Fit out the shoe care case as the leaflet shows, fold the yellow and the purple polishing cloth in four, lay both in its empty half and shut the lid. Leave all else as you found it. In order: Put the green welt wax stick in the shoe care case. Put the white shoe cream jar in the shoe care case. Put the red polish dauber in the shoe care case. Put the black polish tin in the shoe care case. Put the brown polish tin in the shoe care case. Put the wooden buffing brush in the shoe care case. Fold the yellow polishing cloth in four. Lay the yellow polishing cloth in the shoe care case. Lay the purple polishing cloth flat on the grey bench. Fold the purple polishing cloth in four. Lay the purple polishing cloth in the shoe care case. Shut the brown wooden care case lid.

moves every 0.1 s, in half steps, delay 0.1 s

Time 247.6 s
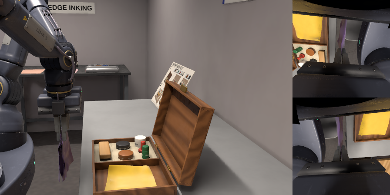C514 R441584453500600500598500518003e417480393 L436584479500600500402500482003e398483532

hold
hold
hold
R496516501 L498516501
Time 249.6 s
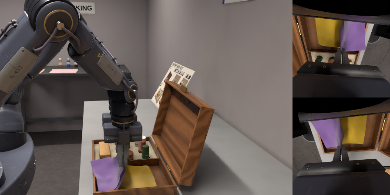C514 R485609463499600500598501518003e451499414 L480609488499600500402499482003e433504530

R543540507 L543540507
R539538507 L539538507
R536536506 L536538506
R530532506 L530532506
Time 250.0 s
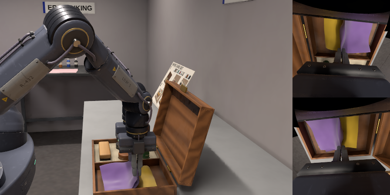C514 R495617464500600500598500518003e458508418 L490617490499600500402499482003e441512529

R523526504 L523526504
R512514504 L514514503
R504502500
hold
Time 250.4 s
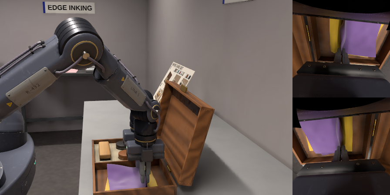C514 R500623466500600500598500518003e462513420 L496623491500600500402500482003e445517528

hold
R497500499500500500517 L497498499500500500517
hold
hold
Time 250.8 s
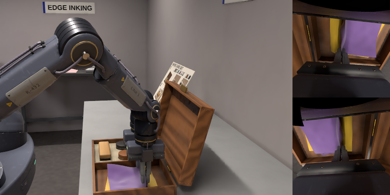C514 R500623465500600500598500518003e462513420 L496623491500600500402500482003e445517528

hold
hold
hold
R507496502 L506498500
R521494505 L520494503
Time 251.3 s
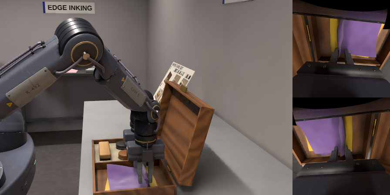C514 R500623465500600500598500518020e462513420 L496623491500600500402500482020e445517528

R534488506 L533488507
R539480507 L540480509
R527462505 L527462505
R506438500 L506438500e488482507
